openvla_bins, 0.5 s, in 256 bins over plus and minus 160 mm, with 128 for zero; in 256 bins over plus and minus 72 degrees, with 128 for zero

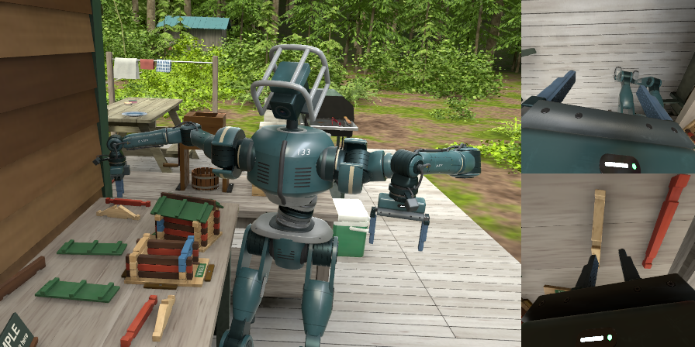R -575 78 1836, 1 95 30, -16 -29 94, 38. L 347 175 1146, -4 96 29, -96 -12 26, 110. Base. Camera 722, 4 -96 -29

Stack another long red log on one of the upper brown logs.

111 131 219 126 153 140 88 128 128 128 128 128 128 255 128 128 128
